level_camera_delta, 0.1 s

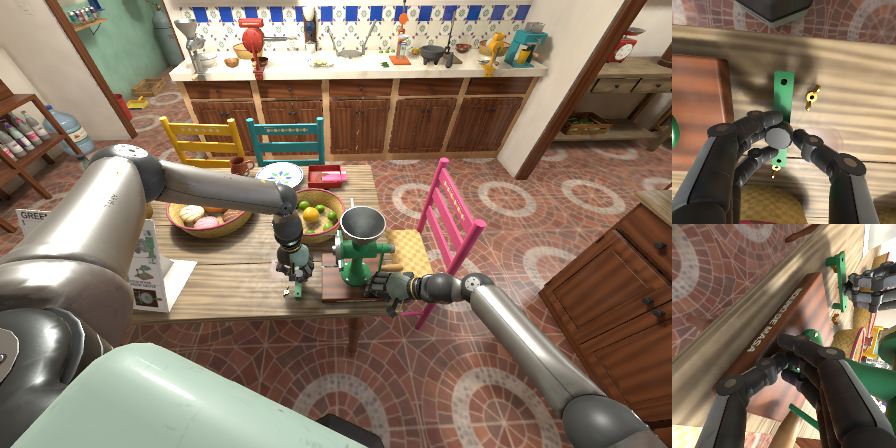R 112 736 403, -67 66 35, -58 -75 32, 0, tips 0 -5 142, 23 2 146, 0 9 148, -23 2 146. L -126 719 448, -1 100 1, -100 -1 -4, 28, tips 0 18 143, 23 -11 144, 0 -28 148, -23 -12 144. Base. Camera 782, 0 73 68, 100 0 0

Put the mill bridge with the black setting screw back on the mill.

R500507499500500502500t500497501i500500500m500495498r500500500 L501485500500500491485t500485494i500502499m500525492r500504499 B500500500
